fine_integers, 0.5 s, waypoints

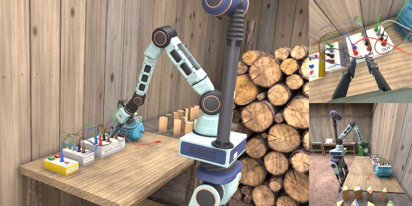R 581 0 138, 59 -2 -81, -6 -100 -1, 35. Base. Camera -438 1335 646, 49 -85 -19, -86 -51 6
58065,-30,13815,29767,-910,9778,3484,0,0,0

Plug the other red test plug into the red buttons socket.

55325,-11911,13804,31287,-3479,743,3485,13,12,1
